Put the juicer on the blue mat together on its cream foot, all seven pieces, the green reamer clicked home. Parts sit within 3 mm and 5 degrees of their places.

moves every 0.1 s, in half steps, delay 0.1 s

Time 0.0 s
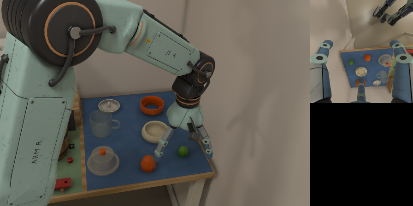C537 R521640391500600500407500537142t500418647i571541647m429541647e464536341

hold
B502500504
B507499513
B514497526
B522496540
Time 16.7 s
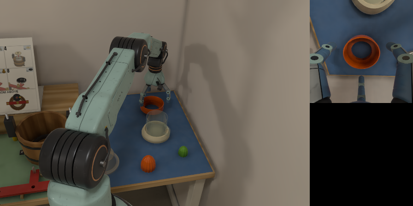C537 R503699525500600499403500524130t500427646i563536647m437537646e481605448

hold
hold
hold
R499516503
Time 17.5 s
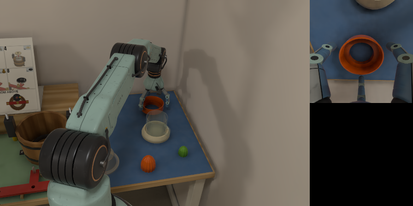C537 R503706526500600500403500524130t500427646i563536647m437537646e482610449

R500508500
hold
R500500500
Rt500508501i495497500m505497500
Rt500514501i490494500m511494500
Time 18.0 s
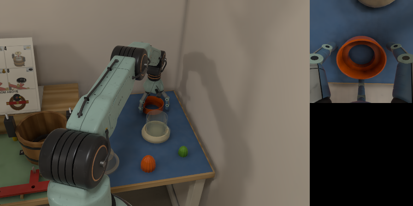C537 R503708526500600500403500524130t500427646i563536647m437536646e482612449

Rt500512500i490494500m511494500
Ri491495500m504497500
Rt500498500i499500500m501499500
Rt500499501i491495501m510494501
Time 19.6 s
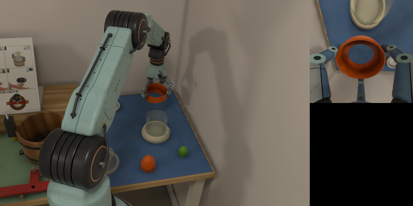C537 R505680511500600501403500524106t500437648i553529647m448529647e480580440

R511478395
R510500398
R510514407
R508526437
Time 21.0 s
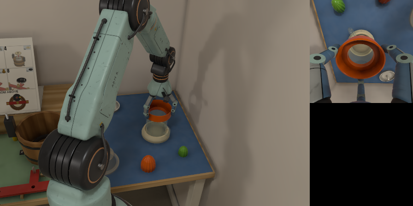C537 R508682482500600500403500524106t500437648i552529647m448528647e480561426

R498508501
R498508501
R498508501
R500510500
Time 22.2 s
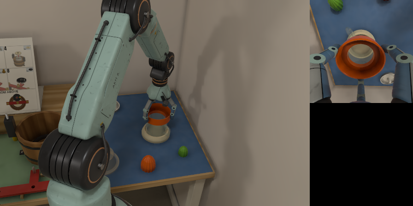C537 R508687483500600500403500524106t500437648i552529647m448528647e481563428

R500500500
Rt500515500i477487498
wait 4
Rt500509501i486492500m514492500
R500502500t500501500i498499500m502499500
Rt500498500i501501500m499501500
Rt500496500i503502500m497502500
R500492500t500493500i506504500m493504500
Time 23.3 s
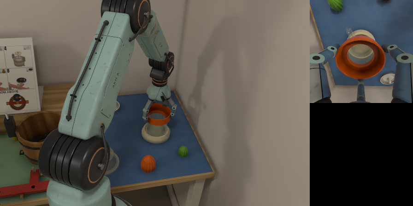C537 R508687483500600500403500524111t500434647i555530647m446530647e481563428

R500480500i507505500m492505500
R500468500t500498500i505504500m495504500
R500464500i502502500
R500476500
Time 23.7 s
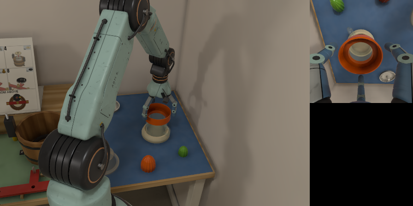C537 R508682483500600500403500524124t500429647i561535647m439534647e480561426

hold
hold
R500500500
R500498500t500506500i496498500m505498500
R496486505t500512500i490495500m510495500
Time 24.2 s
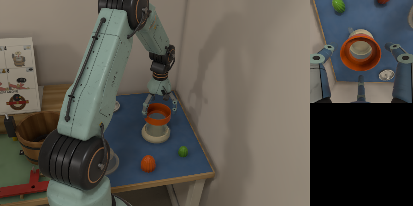C537 R508680483500600500403500524124t500430647i561535647m439534647e480560425

R486476512i490495500m510495500
R465474527t500507500i491495500m510494500
R443478543t500504500i491494500m510494500
R429488555t500504500i490494500m510494500
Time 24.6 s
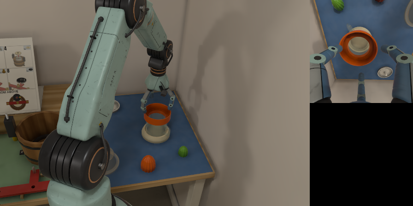C537 R504676485500600500403500524101t500441647i551530647m449529647e477558424

R423500560t500505500i490494500m510494500
R421510561t500507500i490494500m510494500
R419516562t500508500i490494500m511494500
R421522561t500508500i489494500m511494500
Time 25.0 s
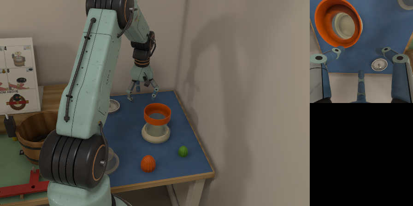C537 R487675498500600500403500524079t500447647i539523647m461522647e470563430

R423528560t500511500i489494500m511494500
R424534557t500512500i489494500m511494500
R426538556t500513500i490494500m510495500
R427546555t500514499i495497499m505497499
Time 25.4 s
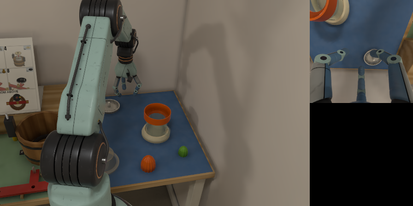C537 R470681511500600499403500524051t500460647i527516647m474515647e463573438

R433554553t500514499i496497499m503498499
R442564545t500505498i493496497m507496497
R455568535t500504500i498499500m501499500
R476560519t500504498i495497498m505497498
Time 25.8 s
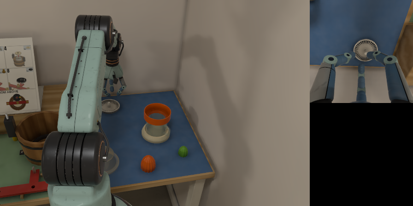C537 R456692522500600499403500524030t500475646i520511646m481511646e456589446

R490548507t500511496i489494495m511494495
R499524503t500501500i499499500m501499500
R500508500502500499500t500504499i494497498m505497498
Rt500495503i508505504m492505504
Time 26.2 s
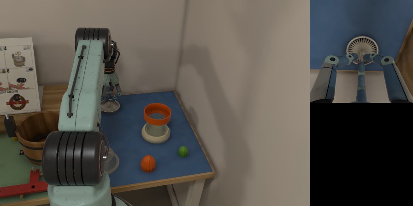C537 R452702525500600499403500524014t500482644i512507643m489507643e455598449

R500500500t500497502m493504503
Ri507504503
hold
hold
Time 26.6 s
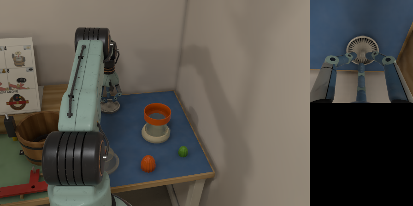C537 R452702525500600500403500524027t500478646i518511646m482511646e455598449

R497514499
R495526498
R496532500
R498532501
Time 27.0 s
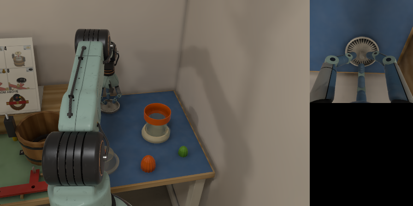C537 R452705525500600500403500524029t500478647i519511647m481511646e454600450

R500520500
hold
hold
Rt500505500i495497500m504498500
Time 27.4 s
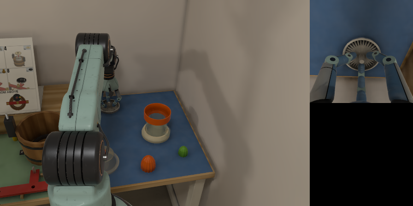C537 R451709525500600500403500524029t500478647i519511647m481511646e454603450

hold
Rt500505500i495497500m504497500
Rt500505500i495497500m504497500
Rt500505500i495497500m504497500
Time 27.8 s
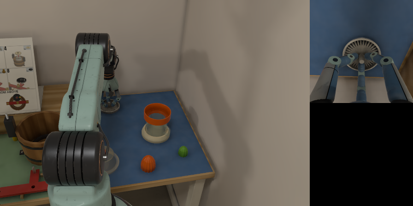C537 R451709525500600500403500524018t500483647i514508647m484509647e454603450

Rt500505500i495497500m505498500
Rt500505500i495497500m505498500
Rt500500499i499499499m503499500
Rt500507496i490494494m508495495
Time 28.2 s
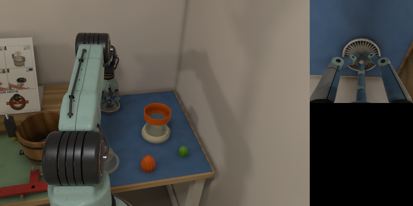C537 R451709525500600500403500524011t500487648i511507648m488507648e454602450

Rt500513492i482490488m516491489
R500498500t500516492i480489487m518490488
R500482500t500512494i484491490m514492491
R504460495i485490490
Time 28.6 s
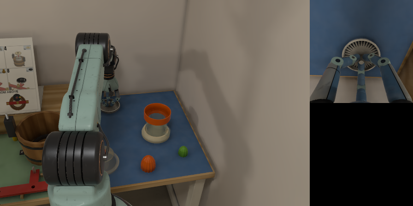C537 R451709525500600500403500524008t500488646i510506647m489506646e454602450

R518436486
R533420476
R551418463t500512494i484489490m516492491
R562422455
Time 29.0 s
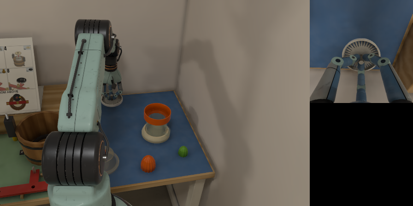C537 R456695521500600501403500524008t500488646i510506647m489506646e456591447

R572430447t500514493i482488488m518491489
R574440444t500516492i480487486m519489487
R580448441t500516491i479486485m520489486
R581452438t500516491
